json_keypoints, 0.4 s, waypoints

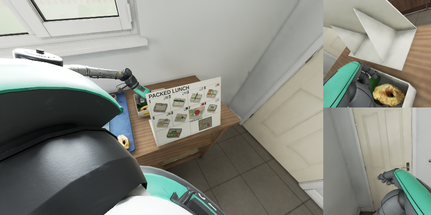R 472 -161 1376, 67 44 -60, 69 -65 30, 96, tips 15 -12 123, 21 106 124, 4 106 125, -13 107 122, -28 104 102. L 369 451 932, 0 0 -100, -38 93 -1, 43, tips 15 -7 124, 15 -86 125, 6 -43 74, -10 -40 65, -21 -38 57. Base. Head 40 48. Camera 65 51 1455, 50 43 -75, 64 -77 -1
{"right": {"points": [391.3, -214.0, 1448.0, 431.4, -123.4, 1358.8, 512.0, -199.3, 1393.3], "thumb": [14.9, -12.0, 123.1], "index": [21.1, 105.6, 124.2], "middle": [3.9, 106.3, 125.3], "ring": [-12.5, 106.7, 121.6], "little": [-28.1, 104.4, 102.2]}, "left": {"points": [368.1, 451.9, 1051.8, 356.7, 480.6, 931.6, 380.4, 422.1, 931.9], "thumb": [14.8, -6.6, 124.4], "index": [15.0, -86.1, 125.1], "middle": [6.2, -43.3, 73.5], "ring": [-10.1, -40.2, 64.7], "little": [-21.4, -38.2, 57.4]}, "base": [0.0, 0.0, 0.000], "head": [0.699, 0.838]}

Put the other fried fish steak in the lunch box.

{"right": {"points": [391.4, -214.1, 1447.9, 431.5, -123.5, 1358.7, 512.1, -199.5, 1393.2]}, "left": {"points": [333.0, 440.3, 1085.7, 328.4, 473.0, 966.1, 339.2, 410.7, 965.4], "thumb": [15.0, -7.1, 124.4], "index": [15.1, -86.3, 125.1], "middle": [6.2, -43.2, 74.0], "ring": [-10.2, -40.4, 65.1], "little": [-20.9, -38.6, 58.1]}}
